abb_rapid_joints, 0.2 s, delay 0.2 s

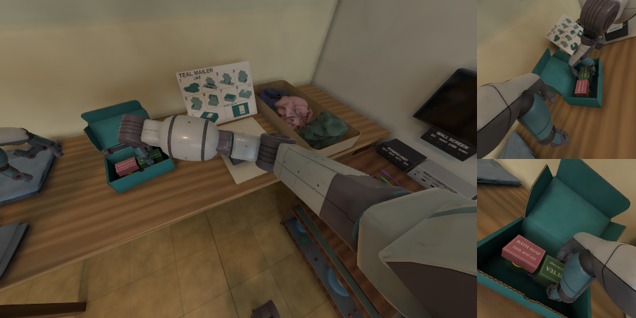R joints 89 13 -68 88 28 -80 57, 813 132 54, 0 0 -100, 99 15 0, 50, tips 21 21 153, 30 91 154, 6 93 154. L joints 106 71 -75 98 96 -53 -21, 761 394 205, 8 1 -100, -73 68 -5, 50, tips 21 -10 153, 21 -106 155, 9 -54 93. Torso joints 403. Base. Camera 217 -33 591, 59 -27 -76, -42 -91 0
T_ROB_R: MoveAbsJ [89.0,13.5,-68.4,87.6,28.1,-79.9,56.7], vmax, fine, tool0;
T_ROB_R: g_MoveTo 50.4;
T_ROB_R: Set_thumb [21.3,21.2,152.8];
T_ROB_R: Set_index [29.6,91.5,154.1];
T_ROB_R: Set_middle [5.8,92.6,154.3];
T_ROB_L: MoveAbsJ [105.7,71.0,-75.0,98.4,95.5,-53.4,-20.7], vmax, fine, tool0;
T_ROB_L: g_MoveTo 49.9;
T_ROB_L: Set_thumb [21.4,-9.6,153.4];
T_ROB_L: Set_index [21.3,-105.8,154.8];
T_ROB_L: Set_middle [8.8,-54.0,92.8];
Set_torso [403.0];
Set_base [0.0,0.0,0.0];

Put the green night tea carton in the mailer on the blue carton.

T_ROB_R: MoveAbsJ [88.9,13.5,-68.4,87.4,28.2,-79.8,56.6], vmax, fine, tool0;
T_ROB_R: g_MoveTo 54.1;
T_ROB_R: Set_thumb [21.3,18.8,152.8];
T_ROB_R: Set_index [29.6,92.9,154.2];
T_ROB_R: Set_middle [5.8,94.5,154.5];
T_ROB_L: Set_thumb [21.5,-10.2,153.4];
T_ROB_L: Set_index [21.8,-105.9,154.8];
T_ROB_L: Set_middle [8.8,-54.0,92.9];
Set_base [0.1,-0.1,0.0];
